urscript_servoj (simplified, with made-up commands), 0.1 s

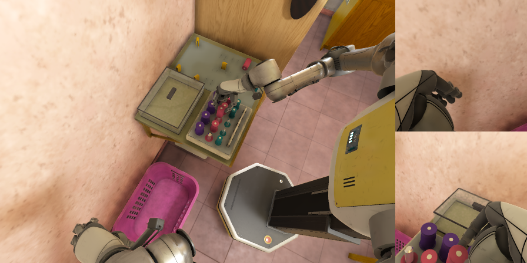R joints -2 42 -37 132 12 -64 62, 458 -190 169, 0 34 -94, 100 -1 0, 14, tips 15 30 134, 16 71 135, 7 48 68, -11 46 60. L joints 24 50 -11 129 41 -98 41, 579 345 380, 0 0 -100, -100 0 0, 104, tips 9 10 133, 25 -112 135, 6 -113 135, -11 -113 131. Torso joints 909. Base. Camera 426 245 950, 10 -36 -93, -93 -35 3
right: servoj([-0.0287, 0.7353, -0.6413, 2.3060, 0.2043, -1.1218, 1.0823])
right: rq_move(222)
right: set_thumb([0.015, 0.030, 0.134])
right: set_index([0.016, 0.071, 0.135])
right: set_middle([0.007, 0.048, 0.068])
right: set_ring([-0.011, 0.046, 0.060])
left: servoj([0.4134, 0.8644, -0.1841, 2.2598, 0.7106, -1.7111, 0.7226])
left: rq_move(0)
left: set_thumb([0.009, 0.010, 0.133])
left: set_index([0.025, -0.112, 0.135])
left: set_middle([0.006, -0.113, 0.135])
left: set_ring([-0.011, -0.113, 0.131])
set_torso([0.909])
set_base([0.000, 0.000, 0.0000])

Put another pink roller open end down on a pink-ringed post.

right: servoj([-0.0381, 0.7330, -0.6394, 2.3039, 0.1926, -1.1057, 1.0797])
right: rq_move(255)
right: set_thumb([0.014, 0.044, 0.130])
right: set_index([0.018, 0.058, 0.131])
set_base([0.000, 0.000, 0.0001])
